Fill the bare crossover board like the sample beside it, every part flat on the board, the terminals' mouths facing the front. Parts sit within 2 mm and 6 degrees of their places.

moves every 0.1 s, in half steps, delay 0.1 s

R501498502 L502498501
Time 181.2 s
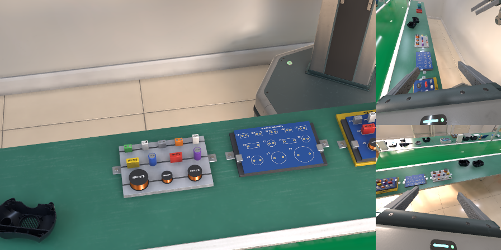C550 R501731586491567427402508520128e466737690 L618750516420558514496471596128e727769538

B501497504
B504491514
B508481528
B513472542
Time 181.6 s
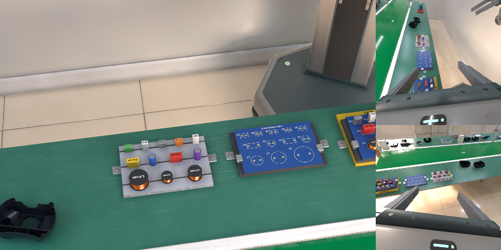C550 R501731583493567426402508517128e464737687 L620750516419558512494471596128e727769539

B517464554
B520458563
B522454570
B524452574
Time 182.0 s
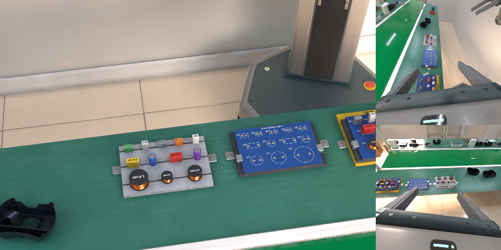C550 R497731561505567426400508500128e446737661 L626750515418558498478471593128e728769554

B524451576
B524453574
R503498503 B522456568
B519461560
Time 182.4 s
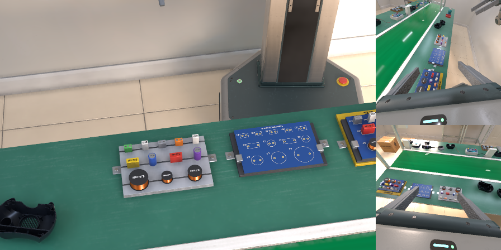C550 R499731531521568429403508479128e428736618 L635750515421558480458471586128e726769576

B515467550
L503498505 B511475539
B507484525
hold
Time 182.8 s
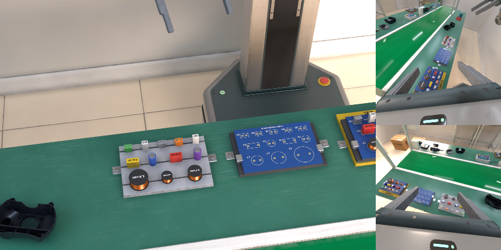C550 R504731514531568433407508465128e421736587 L641750516424558470446471579128e722769590

hold
hold
hold
hold
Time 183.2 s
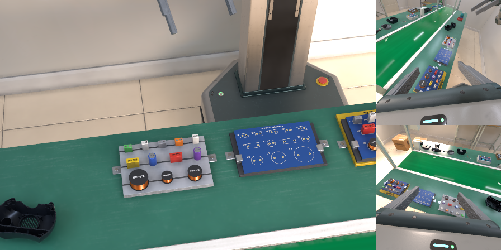C550 R505731513531567433407508465128e420736583 L642750517424558469446471579128e722769592

hold
hold
hold
hold
R501514496502502501494
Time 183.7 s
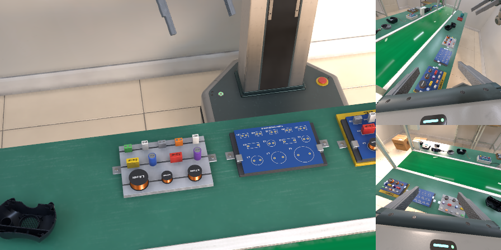C550 R504731513531567433407508465128e420736583 L641750516424558469446471579128e722769592

R500534485507504504482
R501564473514506507500
R502586462519508507469
R503602458521510509500
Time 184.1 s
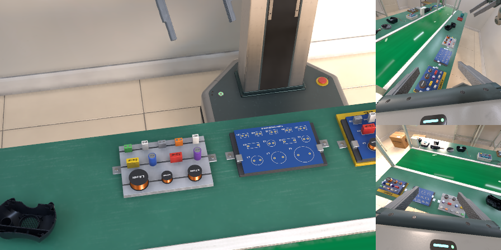C550 R504736511529570435406507467128e421737582 L641750516424558469446471579128e722769592

R504608453523510510460
R504612453524512512461
R504612453524512512479
R504612453524512512500
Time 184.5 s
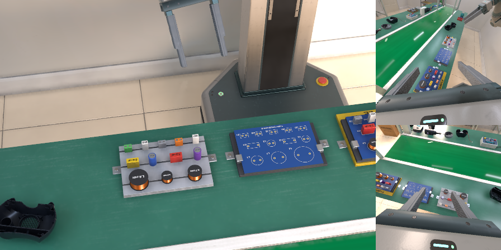C550 R505753503522579443404507473084e426744574 L641750516424558469446471579128e722769592

R501612452524510512487
R502612454524510512500
R502610454523510510493
R504596460519510509500e543538461
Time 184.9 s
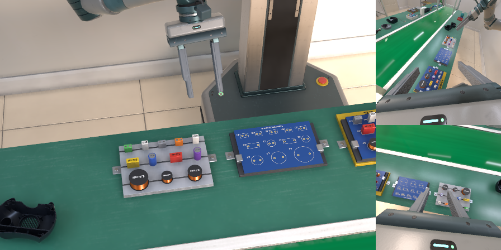C550 R505771495513588454402504479058e434754565 L641750516424558469446471579128e722769592

R503582466517510510497e535530468
R502558477e529520476
R500538485507504504500
R500518494
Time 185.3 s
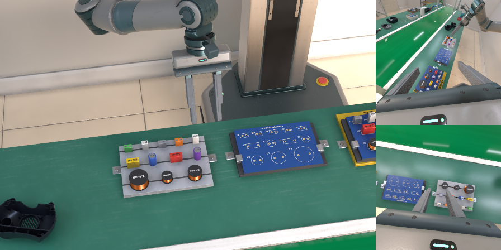C550 R506786489506593463401501485048e440759560 L641750516424558469446471579128e722769592

R499508498
hold
hold
hold
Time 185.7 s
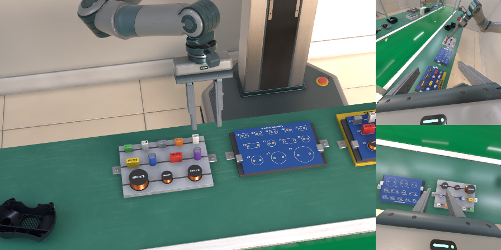C550 R506789488506593464401500485048e441760559 L641750516424558469446471579128e722769592

hold
hold
R501496502
R501494504
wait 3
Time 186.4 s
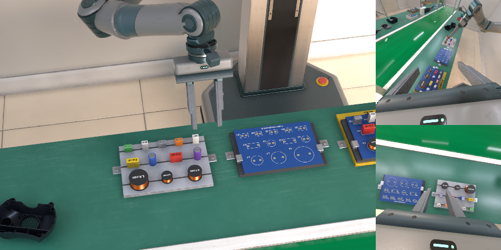C550 R506788488506593464401500485048e441760559 L641750516424558469446471579128e722769592

hold
R495510495
R490524486
R480548472
R473568462
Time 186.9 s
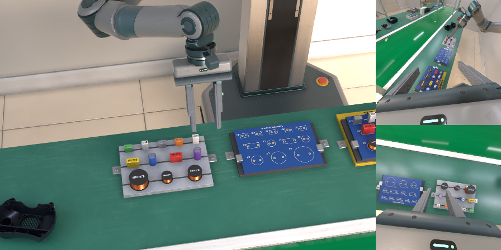C550 R505790487506593464401500485048e441760560 L641750516424558469446471579128e722769592

R469582455
R469584453498502501500
R474578459
R481568470
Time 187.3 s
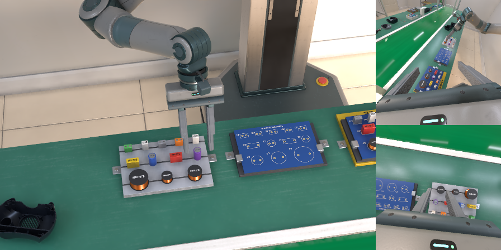C550 R501802480506593465401500485048e441764562 L641750516424558469446471579128e722769592

R489552482
R494534491
R497518497
hold
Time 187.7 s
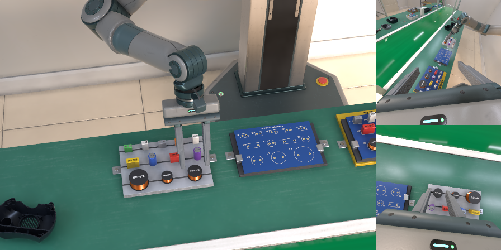C550 R498812476505593464401500486048e442767564 L641750516424558469446471579128e722769592

hold
hold
R501510502
R501524502
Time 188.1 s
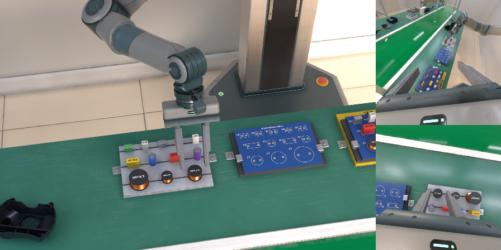C550 R498812476505593464401500486048e442767564 L641750516424558469446471579128e722769592

R501536502
R500540500
R498536501
R499526502
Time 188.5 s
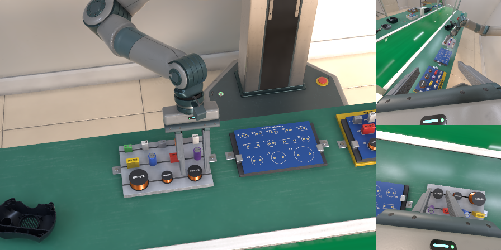C550 R498818476505593464401500486048e442769565 L641750516424558469446471579128e722769592

R501514502498498501500
hold
R501502502
R501500502500500500500
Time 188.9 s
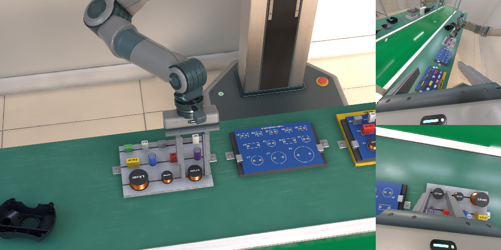C550 R498821476505593464401500485048e442770566 L641750516424558469446471579128e722769592

hold
R501498502500500500460
R501498502500500500460
R501498502500500500460
hold
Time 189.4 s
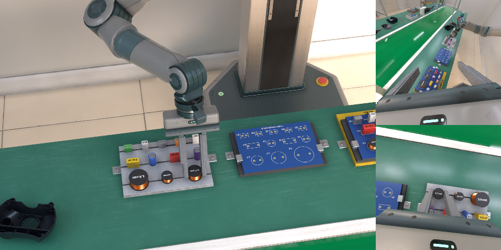C550 R498821476505593464401500485034e443771566 L641750516424558469446471579128e722769592

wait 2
R501490502
R501476502
R501454502
R502434501
R521426507
